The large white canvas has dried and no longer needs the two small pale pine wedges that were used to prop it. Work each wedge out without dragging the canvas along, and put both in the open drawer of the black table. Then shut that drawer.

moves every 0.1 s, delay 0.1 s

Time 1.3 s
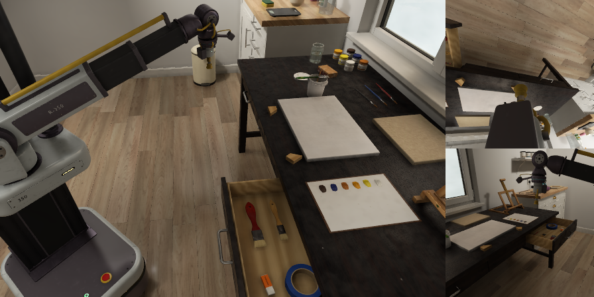C541 R487624516502599513437491577040e465583497

hold
R504502502500498499500
R510507505500495498500
R519513510500491496500
R527519514500487495500
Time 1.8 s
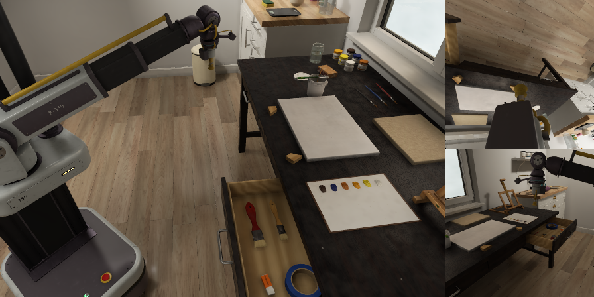C541 R490626517503599513432493573040e468586499

R533523517500484493500
R537526519500483492500
R537525519500482492500
R538526520499482492500
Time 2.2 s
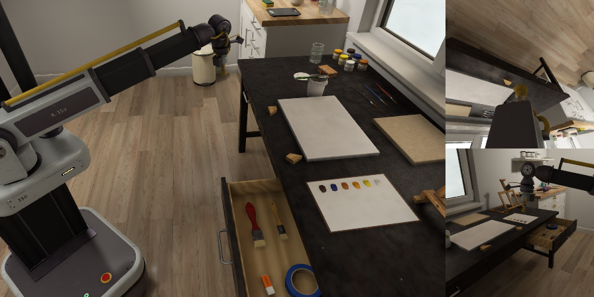C541 R504636525510598515417500555040e478594506

R538526520499482491500
R537526520499482491500
R538527519498482492500
R538527519497482492500
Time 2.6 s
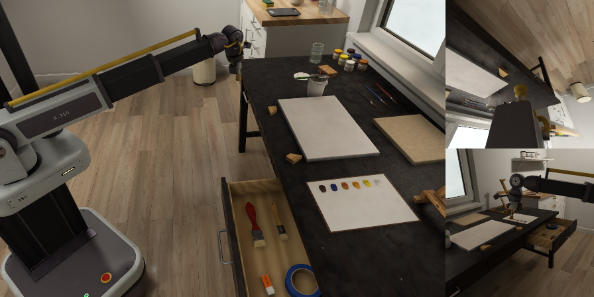C541 R519647533517597516406511533040e490604513

R537528520497482492500
R536528519497482491500
R536529519497482491500
R536529519497483492500
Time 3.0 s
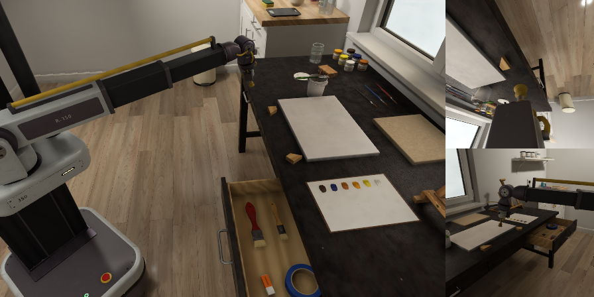C541 R534658541524595517403524507040e501615520

R536530519496483492500
R536532518496482492500
R532532516496483493500
R528531514496485494500
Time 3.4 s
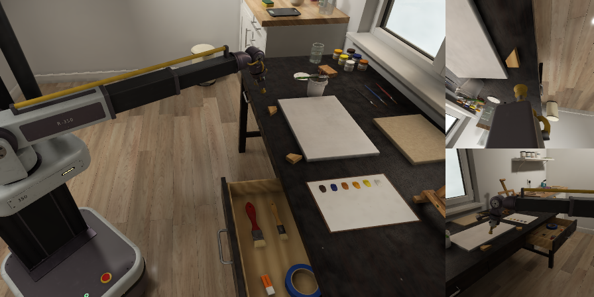C541 R548671549530594519407533483040e512627527

R521527511496488495500
R514522508497490496500
R507513504498494498500
R503506502
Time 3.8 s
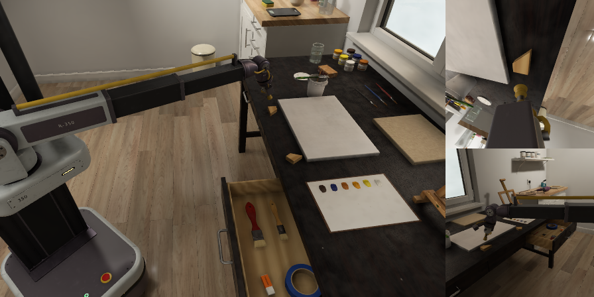C541 R555680552532593519413537468040e518635530

hold
hold
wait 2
R501503499498500503460
R503508499496500506500
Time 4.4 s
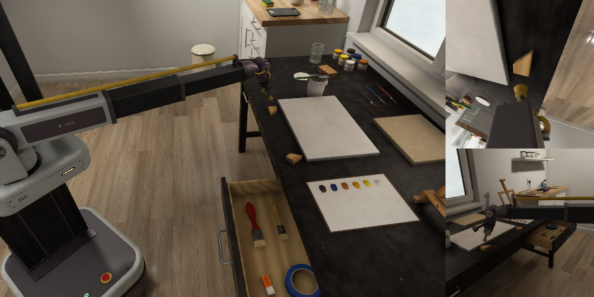C541 R555681553531593518412536468040e518636531

R505516499494500510500
R506520499493500512500
R506522499494500512500
R506520500495500509500
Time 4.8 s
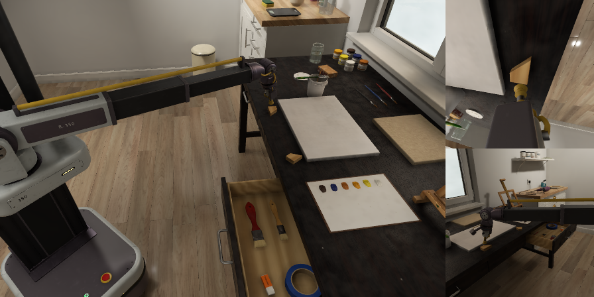C541 R557688552517598510408520465040e527640535

R503517500497500505500
R501512500
R500506500
hold
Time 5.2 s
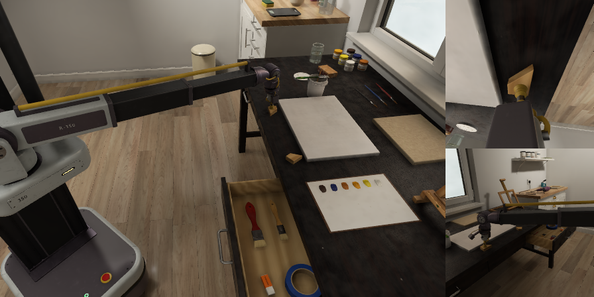C541 R558693552513599507408515465000e530644536

hold
R500492500
R500481498501500499500
R499469489503500496500
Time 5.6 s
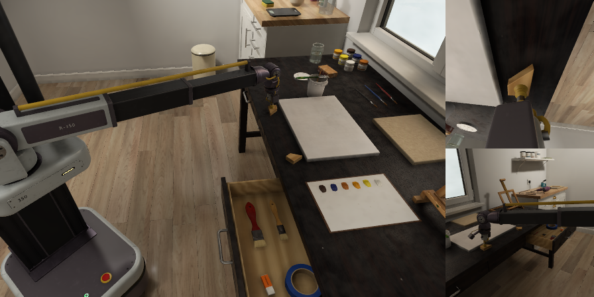C541 R558690552513599507408515465000e530641536

R498466476504500492500
R497473460503500492500
R496483448501500493500
R496494442500500495500
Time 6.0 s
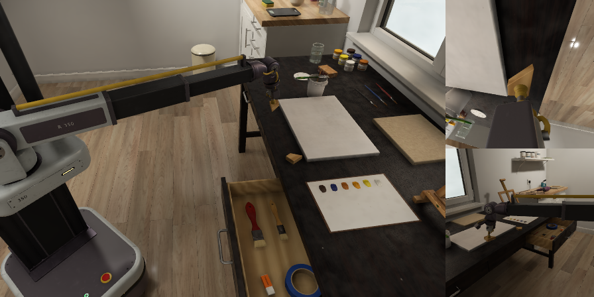C541 R557679538522597511409525466000e524633521

R495499441499500496500
R495500441499501497500
R496501441499501497500
R496501441499500497500
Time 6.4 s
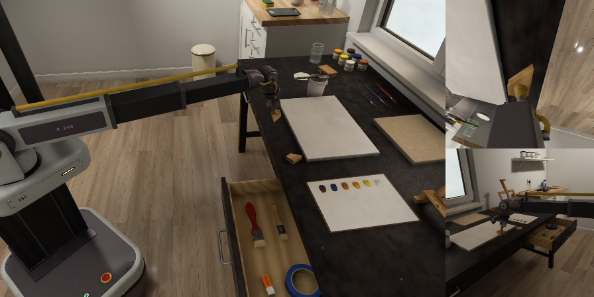C541 R556679514527596510411529466000e520633500

R495501441498500498500
R495501442498500498500
R495501441499501497500
R496501442499501497500
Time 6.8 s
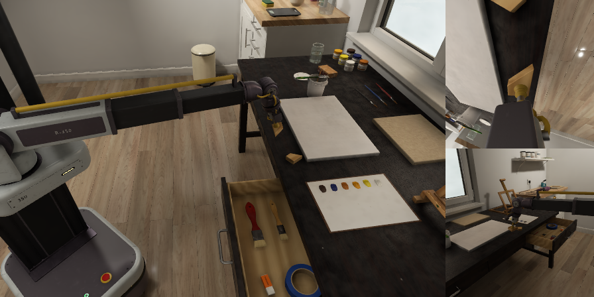C541 R554680491531595509412532466000e516634479

R495501442
R496501441498500499500
R495501440498500499500
R495501441
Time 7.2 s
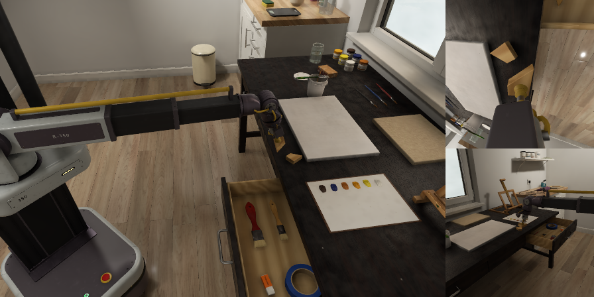C541 R553680467533594507412533465000e513634458

R495501442498500500500
R496501442497500501500
R496500442497501502500
R496501441498501502500
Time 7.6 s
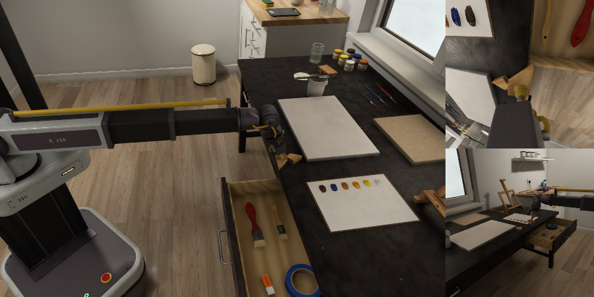C541 R551680443532595504412531465000e511634439

R495501441498501502500
R495501441497500502500
R495501442497500502500
R495503442498500502500
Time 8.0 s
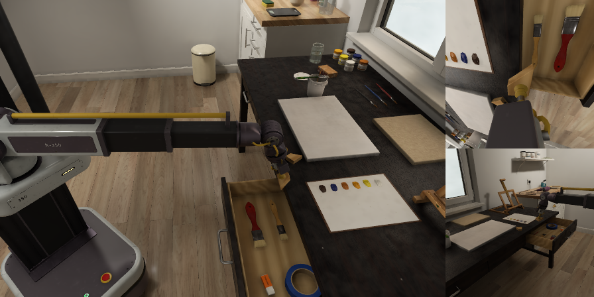C541 R550681419529596501411528464000e511634419

R495507442498501502500
R496513443498500503500
R496519446499500504500
R497529452500500506500
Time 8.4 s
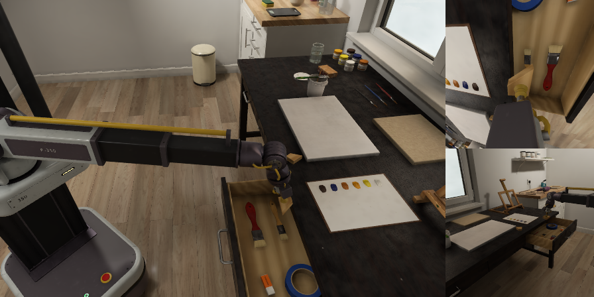C541 R548686397525597499410523464000e511638400

R497539458501500507500
R498549470502500507500
R498554480503500507500
R499553491503500507500
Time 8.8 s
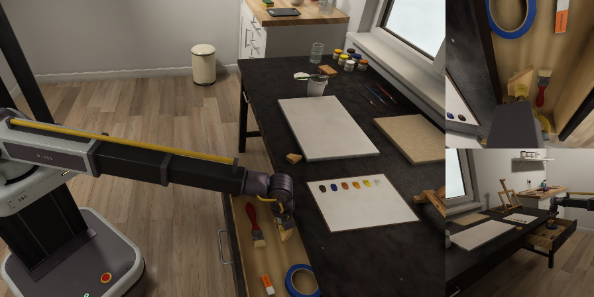C541 R548704384516599501408515464000e515653387

R500550496503500506500
R500540499
R500530500501500501500
R499519500
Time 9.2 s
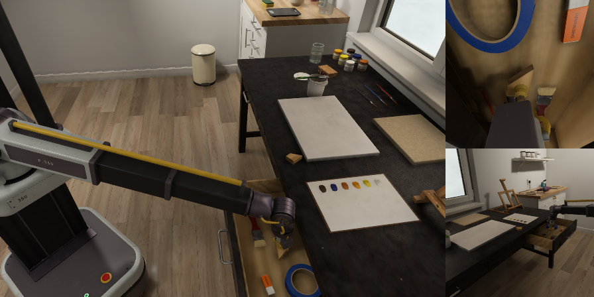C541 R548721382511599504407511465000e518668385

R500512500
R500506500
hold
hold
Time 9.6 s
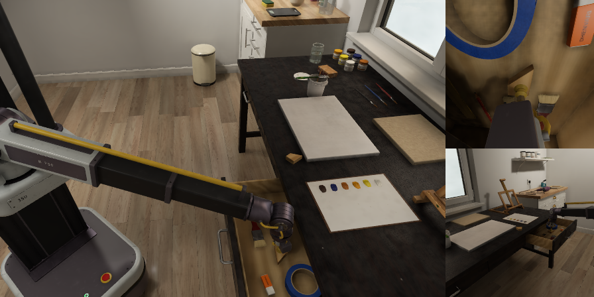C541 R548724382511599504407511465000e518671385

R500500500500500500530
hold
hold
hold
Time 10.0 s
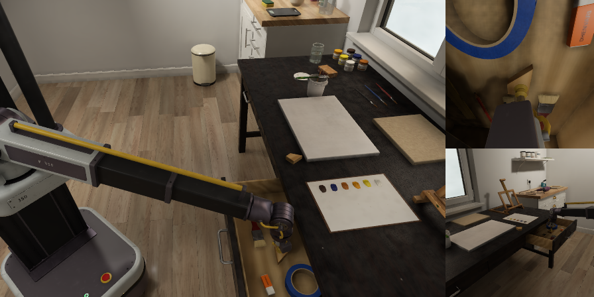C541 R548724382511599504407511465040e518671385

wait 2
R500495500
R500486500
R500473500499500498500
R500460500498500497500
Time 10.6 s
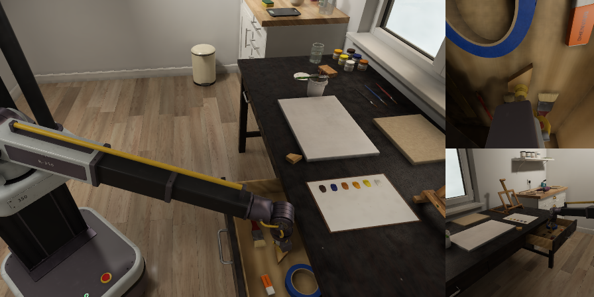C541 R548720382511599504407511465040e518666385

R500449501497500496500
R500444502497500496500
R501443505497500495500
R502443511498500495500
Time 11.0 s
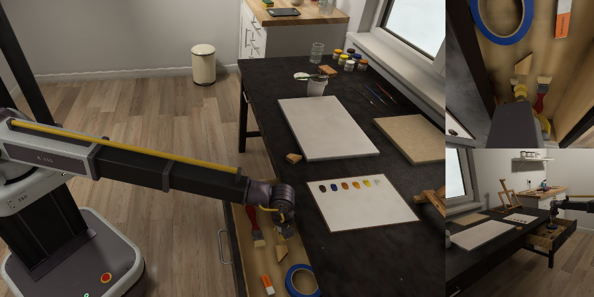C541 R548700383516599500408515464040e515648388

R504447521498500494500
R506455531499500494500
R508466542500500494500
R509478549500500494500
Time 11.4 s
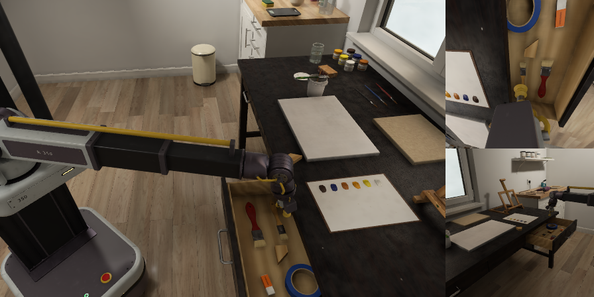C541 R549680393524597498409522464040e513632399

R510489555501500494500
R511495557502500494500
R511499557502500495500
R511500558502500496500
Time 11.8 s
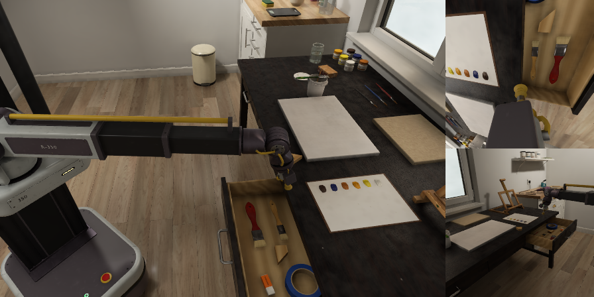C541 R553676414532595500411530465040e513630418

R511500558502499498500
R510500557503499498500
R511501557503499499500
R511501557503500499500
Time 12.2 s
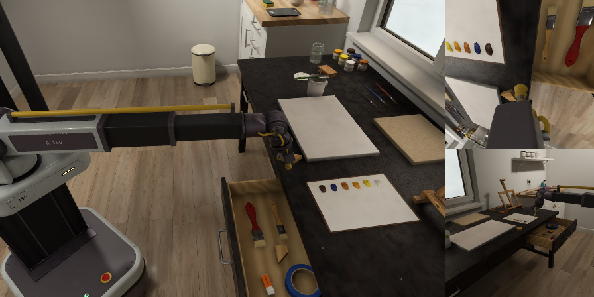C541 R557676438535594503413534465040e516631437

R511503555503500500500
R511505549
R510508539502499500500
R509511527
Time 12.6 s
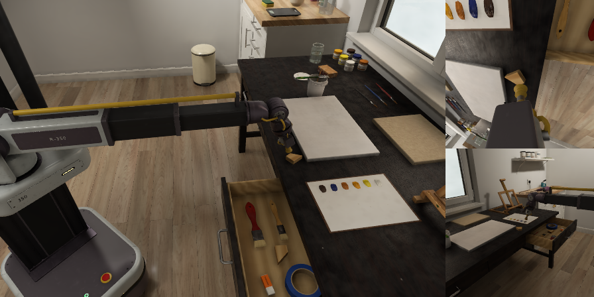C541 R561677459535593505413535466040e520633454

R506510514
hold
R501501501
R500500499
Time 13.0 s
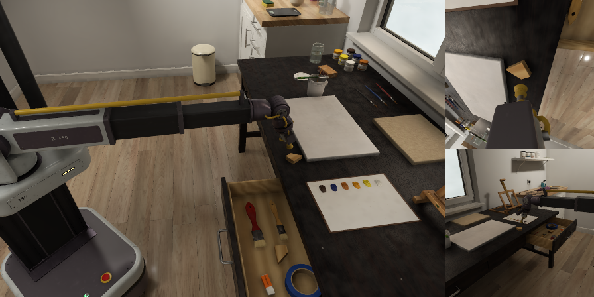C541 R563680464535593507413535465040e522635457

hold
R500501500500500500460
R502504500500500503500
R505509500499500507500
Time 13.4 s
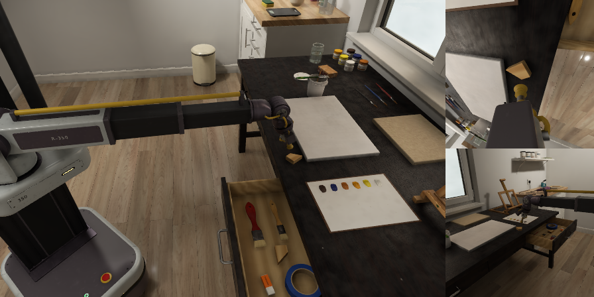C541 R563681464535593507413535465040e522635457

R508516501498500511500
R509521501498500513500
R509523501498500511500
R507521500498500509500
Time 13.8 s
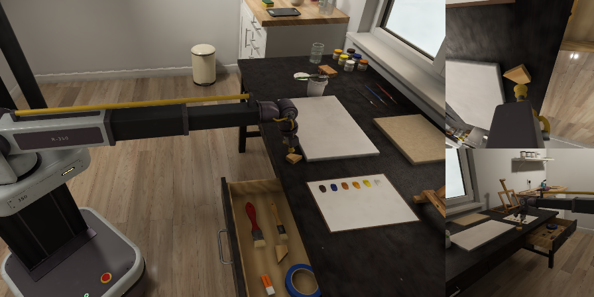C541 R566687465521598504409521465000e533640458

R504516501
R502511501
R500506500
hold
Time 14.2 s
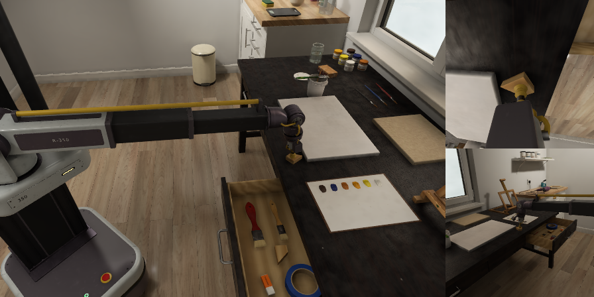C541 R568693465515599503408515464000e536644459

hold
hold
R500493500
R499482498500500499500
R495470489501500495500
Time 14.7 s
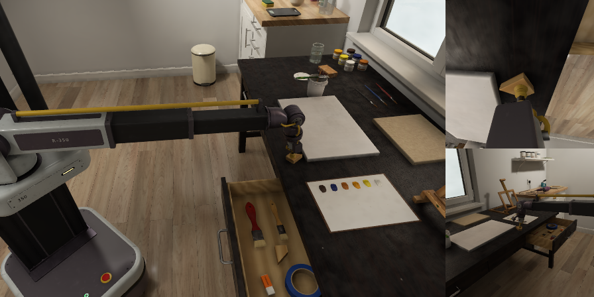C541 R568692465515599503408515464000e536642459

R490465478501500491500
R483473464500500490500
R479484453499501492500
R476495446499501494500
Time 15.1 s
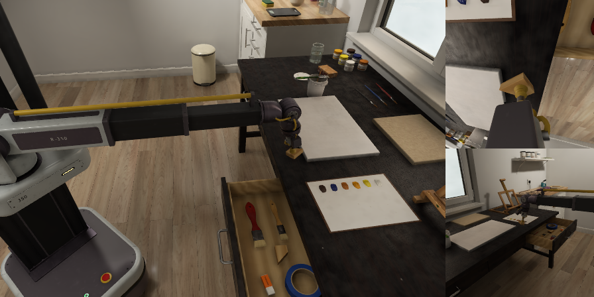C541 R563680455525597503410525465000e525633447

R476499446499500495500
R475502446498500496500
R475502445498500497500
R476502446498501499500
